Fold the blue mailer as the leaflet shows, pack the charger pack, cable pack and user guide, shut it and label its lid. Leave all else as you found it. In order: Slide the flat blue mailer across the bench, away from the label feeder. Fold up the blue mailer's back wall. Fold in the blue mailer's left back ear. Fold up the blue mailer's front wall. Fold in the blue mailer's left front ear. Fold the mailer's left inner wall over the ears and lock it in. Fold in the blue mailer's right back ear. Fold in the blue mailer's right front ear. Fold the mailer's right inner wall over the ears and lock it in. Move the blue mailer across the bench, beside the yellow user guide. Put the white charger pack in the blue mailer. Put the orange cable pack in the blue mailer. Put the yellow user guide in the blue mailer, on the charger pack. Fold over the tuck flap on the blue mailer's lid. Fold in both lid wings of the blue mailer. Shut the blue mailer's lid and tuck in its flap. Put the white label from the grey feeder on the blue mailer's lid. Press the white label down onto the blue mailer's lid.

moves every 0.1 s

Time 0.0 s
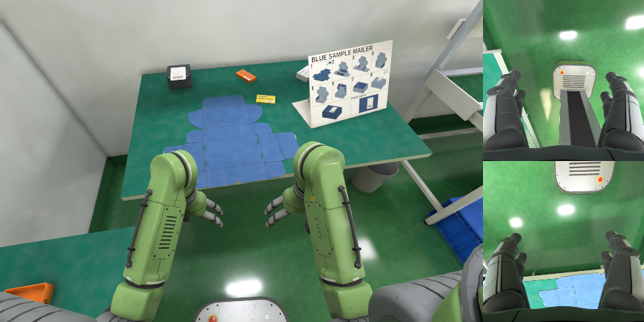C553 R537651312500600500400500494126t518426647i518574647m482574647r482426647e550616242 L466657313500600500600500506126t518574647i518426647m482426647r482574647e451617241

R500500499 L500500499t500499500i500501500m500501500r500499500
R500499499t500506500i500494500m500494500r500506500 L500499499t500494500i500506500m500506500r500494500
R500498499t500512500i500489500m500489500r500511500 L500498499t500488500i500512500m500512500r500488500
Rt500511500i500489500m500489500r500511500 Lt500489500i500512500m500512500r500488500
R500498500t500509499i500489499m500489499r500511499 Lt500491500i500511500m500511500r500489500
Rt500506500i500489500m500489500r500511500 Lt500494500i500511500m500511500r500489500
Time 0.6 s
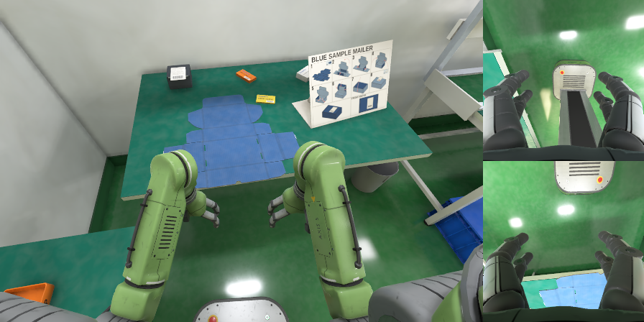C553 R537650312500600500400500494106t518439647i518561647m482561647r482439647e550615242 L466657313500600500600500506105t518561647i518440647m482440647r482560647e451617241

Rt500505500i500489500m500489500r500511500 L500499500t500495500i500511500m500511500r500489500
Rt500506500i500488500m500488500r500512500 Lt500495500i500511500m500511500r500489500
R500500499t500507500i500489500m500489500r500511500 Lt500493500i500511500m500511500r500489500
Rt500508500i500496500m500496500r500504500 Lt500492500i500504500m500504500r500496500
R500500498t500508500i500496500m500496500r500504500 L500499498t500492500i500504500m500504500r500496500
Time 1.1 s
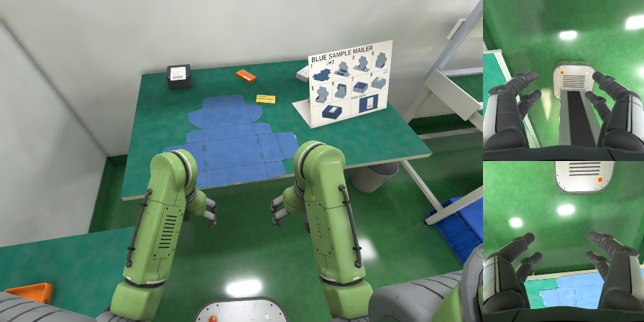C553 R537650313500600500400500494081t518449647i518545647m482545647r482455647e550615242 L466657313500600500600500506081t518551647i518455647m482455647r482545647e451617241

Rt500508500 Lt500492500i500502500m500502500r500498500
Rt500502500i500489499m500489499r500511499 Lt500497500i500511499m500511499r500489499
Rt500499500i500498500m500498500r500502500 Lt500501500i500502500m500502500r500498500
Rt500499500i500499500m500499500r500501500 Lt500498500
Rt500503500i500504500m500504500r500496500 Li500496500m500496500r500504500 B501499501
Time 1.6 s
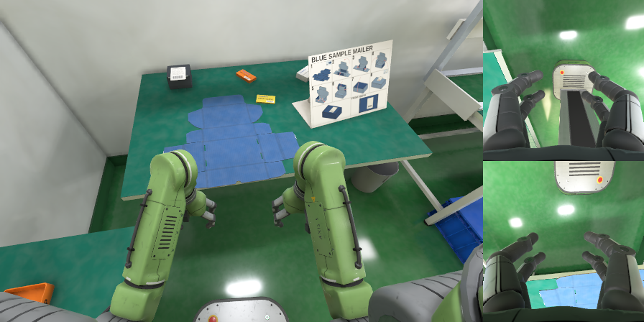C553 R537650312500600500400500494071t518453647i518540647m482540647r482460647e550615242 L466657313500600500600500506071t518546647i518459647m482459647r482541647e451617240

B508493506
B520483515
B532473524
B539467529
B540466530
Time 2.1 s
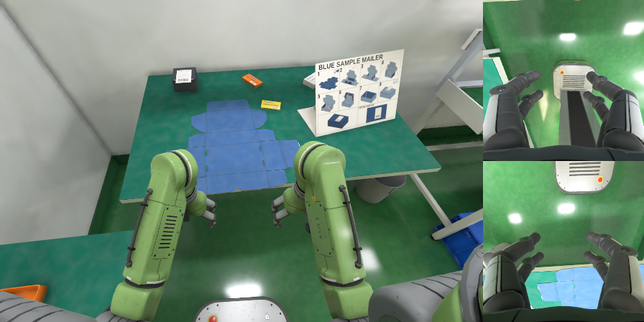C553 R538650313500600501400500494070t518457647i518543646m482543646r482457646e553616247 L467657314500600501600500506070t518543647i518457647m482457647r482543647e455617245

B535471526
B524480518
hold
hold
hold
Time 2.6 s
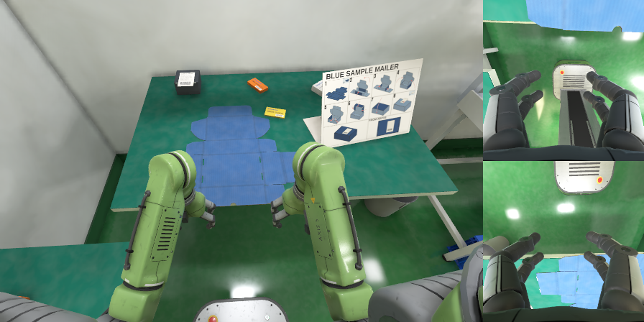C553 R537650311500600500400500494070t518457647i518543646m482543646r482457646e549615239 L465657311500600500600500506070t518543647i518457647m482457647r482543647e450616238

hold
hold
L503501505
hold
hold
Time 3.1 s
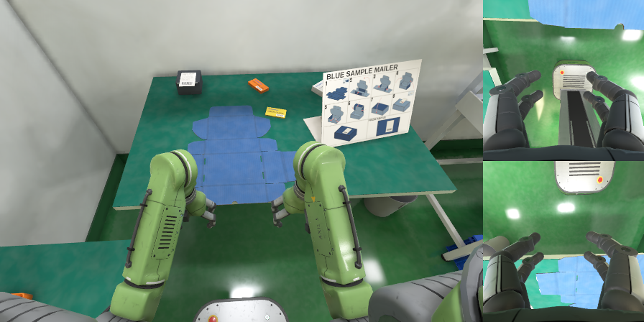C553 R537650312500600500400500494070t518457647i518543646m482543646r482457646e550615241 L466657312500600500600500506070t518543647i518457647m482457647r482543647e451616240

hold
hold
L499500499
L497501502501499501500
L492502505502497504500
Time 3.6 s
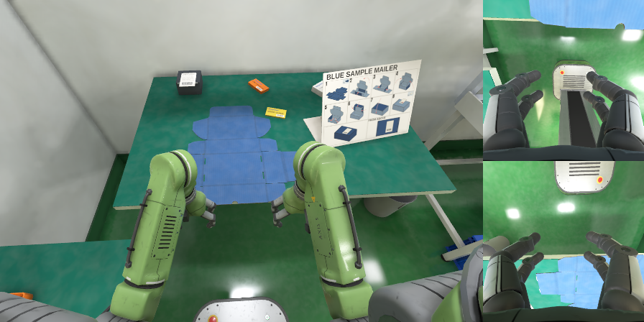C553 R538650312500600500400500494070t518457647i518543646m482543646r482457646e550615242 L466657313500600500600500506070t518543647i518457647m482457647r482543647e451617241

L486502507503495507500
L480503509504494509500
L474503512506492511500e500502500
L468502515509490513500e500503499
L463500517511489516500e500503499
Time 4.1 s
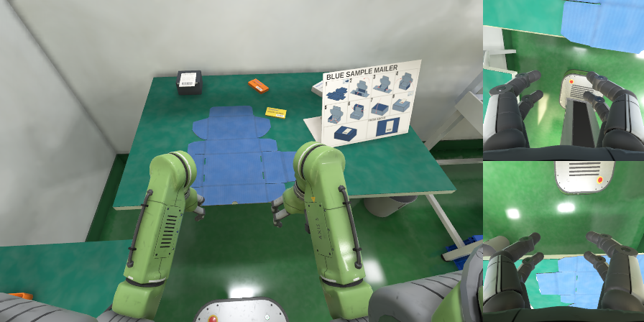C553 R538650312500600500400500494070t518457647i518543646m482543646r482457646e550615242 L454658319483598508597515520070t518543647i518457647m482457647r482543647e451618241

L459498520513488518500e500505500
Re500499500 L455493522515487520500e500507501
L452489523517486521500
L449483525520487523500e500507501
L449476526523488524500
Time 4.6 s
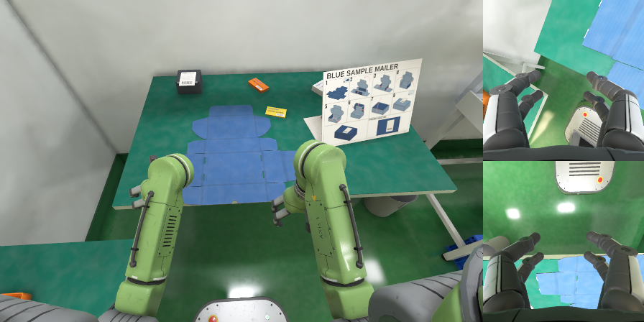C553 R538649312500600500400500494070t518457647i518543646m482543646r482457646e550614242 L432654329452585522582535544070t518543647i518457647m482457647r482543646e451620242

L452470527525490524500
L456463528528492524500e500509501
Re500499500 L462457529529495525500e500508500
L471453529530500525500
L481451530530504525500
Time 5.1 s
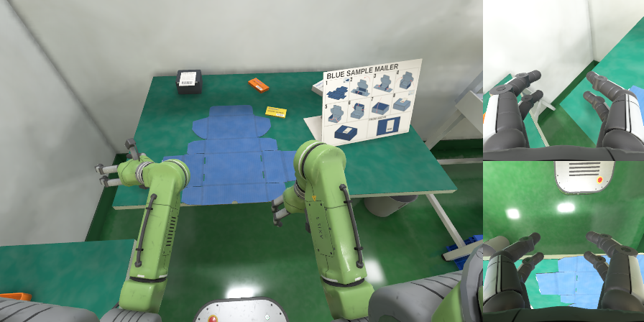C553 R537649312500600500400500494070t518457647i518543646m482543646r482457646e550614242 L408633346418537544556536574070t518543647i518457646m482457647r482543646e451625243

L491450531530509523500e500509500
L503452533529514522500
L515457533525519520500
L527466534521524518500
L537476535516528516500e499508500
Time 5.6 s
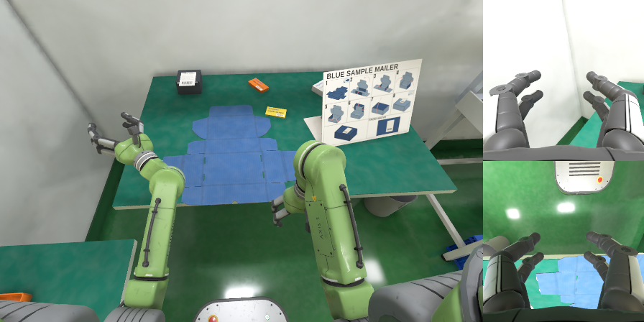C553 R537649312500600500400500494070t518457647i518543646m482543646r482457646e550614242 L409611362426487566562523575070t518543647i518457646m482457647r482543646e451631244

L545490535510531514500
L550504533504533510500
L553517532497534507500e499509503
L554528529491533505500e499505504
L552537525486531502500
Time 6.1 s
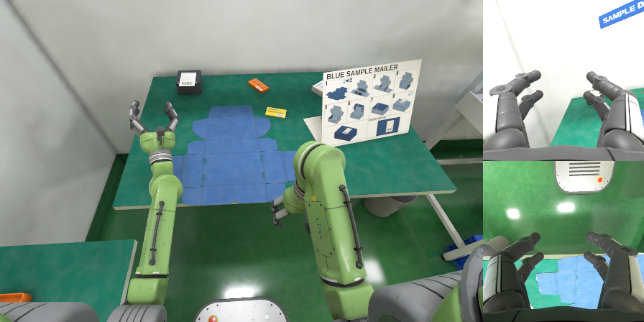C553 R538650312500600500400500494070t518457647i518543646m482543646r482457646e550615241 L434611380473470592588531536070t518543647i518457646m482457646r482543646e451635246

L548543521481528500500e499505509
L542543516477524499500e499502511
L535543511474520498500e499500513
L527542507473515498500
L519538503472510498500
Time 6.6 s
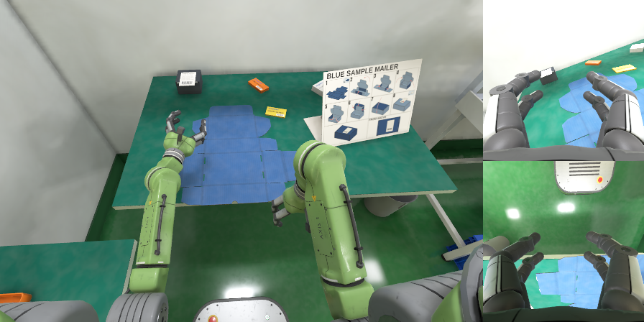C553 R538649312500600500400500494070t518457647i518543646m482543646r482457646e550614241 L457635390516509598593531482070t518543647i518457646m482457646r482543646e451635252

L510535499471505499500
L501531496472500499500
L493528493473496500500
L486524491475492501500
L479519489477488503500
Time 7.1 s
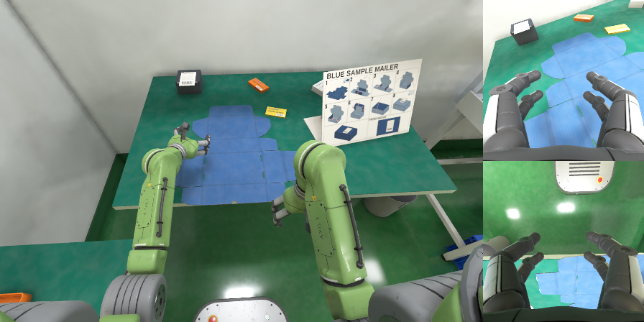C553 R537649312500600500400500494070t518457647i518543646m482543646r482457646e550614241 L457652388515553584594517472070t518543647i518457646m482457646r482543646e450627259

L475515487479486504500
L472511485481484504500
L471506484483483504500
L471502484485483505500
L472499484488483505500
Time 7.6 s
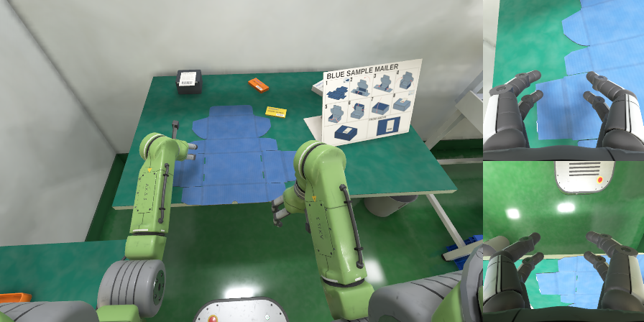C553 R538649312500600500400500494070t518457647i518543646m482543646r482457646e550614241 L442658380491577563598518493070t518543647i518457646m482457646r482543646e450621264

L474497485490484506500
L476495486492485506500
L479493487493487505500
L482494488495488504500
L486494490496490504500
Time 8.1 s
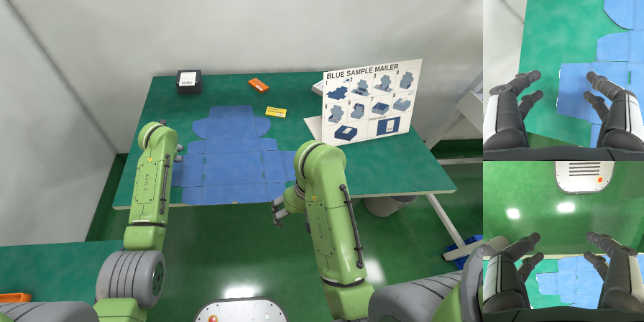C553 R538649312500600500400500494070t518457647i518543646m482543646r482457646e550614241 L430656373470583547595526515070t518543647i518457646m482457646r482543646e450617267

L489495492497492503500
L493496494498495502500
L496497496
L499498498500499501500
hold
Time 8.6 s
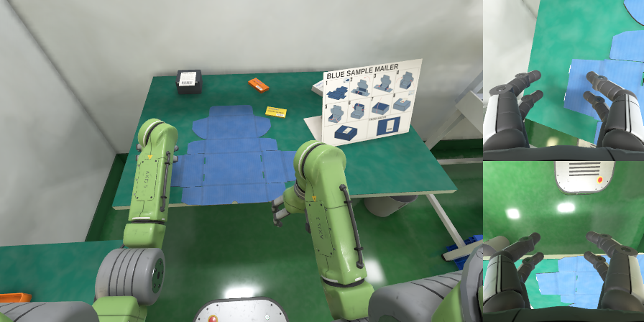C553 R538649312500600500400500494070t518457647i518543646m482543646r482457646e550614241 L426655370463583542593530521070t518543647i518457646m482457646r482543646e450616268

hold
hold
R502500500500499499500
R506502501501498497500
R511503503502497494500
R516504505502496492500
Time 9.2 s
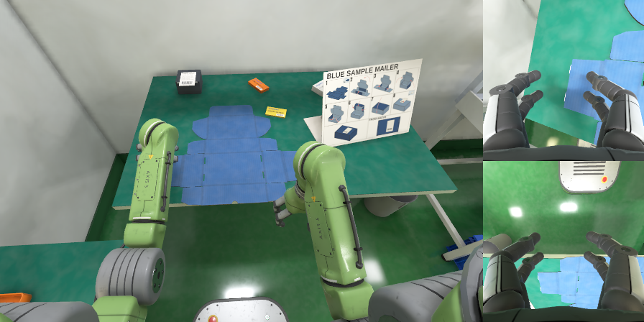C553 R539650313503600501400503492070t518457647i518543646m482543646r482457646e550615241 L426655371463583542593530522070t518543647i518457646m482457646r482543646e451616268

R522505507502494489500
R528506508502491485500
R533505510502489482500
R537503513502488479500
R540500515502487477500
